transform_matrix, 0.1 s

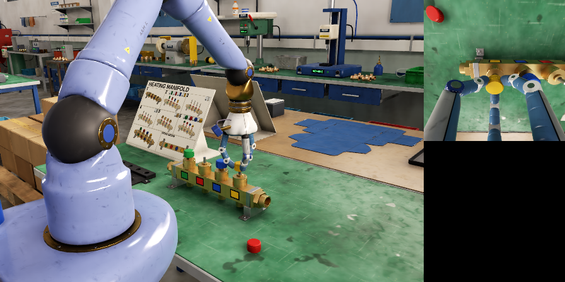R 538 73 135, 0 0 -100, 50 86 0, 24, tips 0 -19 146, 17 11 146, -17 11 146. Base. Camera -208 -548 506, 68 67 -30, 69 -72 -3
matrix: -0.864 0.504 0.000 0.538 0.504 0.864 -0.003 0.073 -0.001 -0.003 -1.000 0.135; gripper: 0.024; thumb: 0.000 -0.019 0.146; index: 0.017 0.011 0.146; middle: -0.017 0.011 0.146
base: 0.000 0.000 0.000

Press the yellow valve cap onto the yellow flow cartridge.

matrix: -0.863 0.505 0.000 0.538 0.505 0.863 -0.003 0.073 -0.001 -0.002 -1.000 0.129; gripper: 0.009; thumb: 0.000 0.009 0.130; index: -0.019 -0.010 0.116; middle: 0.019 -0.010 0.117
